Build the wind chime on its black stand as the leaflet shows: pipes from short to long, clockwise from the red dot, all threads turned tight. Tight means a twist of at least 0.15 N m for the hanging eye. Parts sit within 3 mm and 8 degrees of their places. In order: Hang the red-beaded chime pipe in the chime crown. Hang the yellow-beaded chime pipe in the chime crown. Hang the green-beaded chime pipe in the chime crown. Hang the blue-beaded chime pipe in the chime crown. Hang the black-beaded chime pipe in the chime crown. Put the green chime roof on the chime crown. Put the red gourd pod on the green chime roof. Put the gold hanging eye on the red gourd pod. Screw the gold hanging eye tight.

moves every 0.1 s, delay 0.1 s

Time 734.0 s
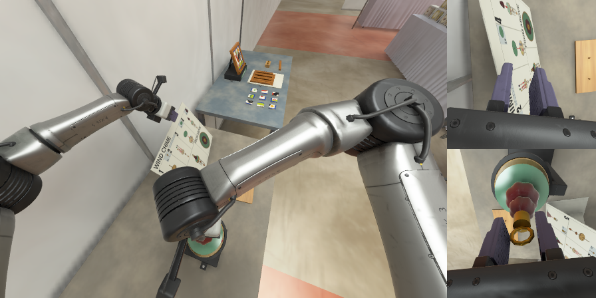C552 R488596268500600500400500497035e564542298 L449600371525584548589500454025e398560278

R500498500500444500500
R500498500500444500500e498513503
R500498500500444500500
R500499500500444500500
R500499500500448500500e498510502
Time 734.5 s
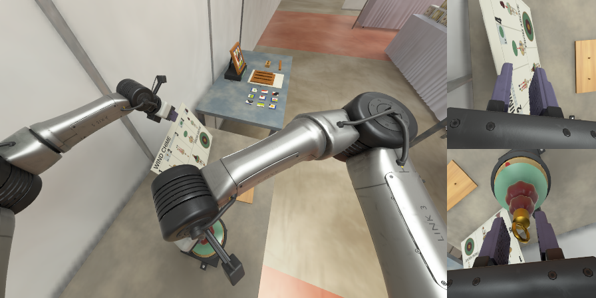C552 R488595268500600500448500415035e564548300 L449600371525584548589500454025e398560278

R500499500500466500500
hold
hold
R499500500500500500465
hold
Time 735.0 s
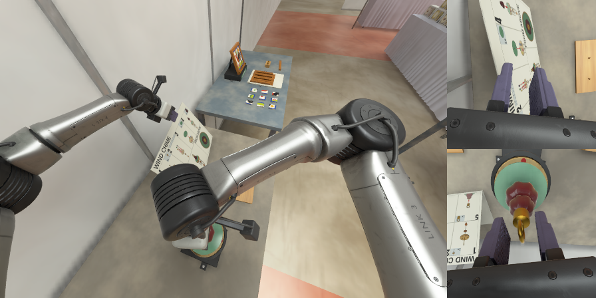C552 R488595268500600500495500400035e564551300 L449600371525584548589500454025e398560278

R500500500
hold
hold
hold
hold
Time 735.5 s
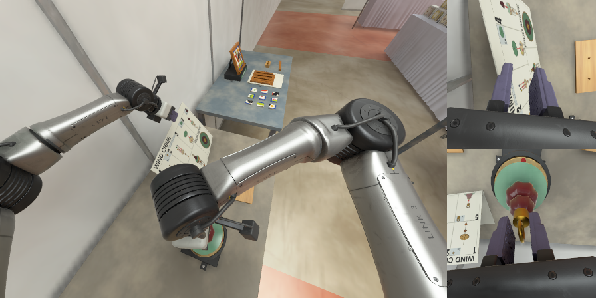C552 R488595268500600500495500400018e563551300 L449600371525584548589500454025e398560278

hold
hold
hold
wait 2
R500501500500523500500
R500502500500546500500
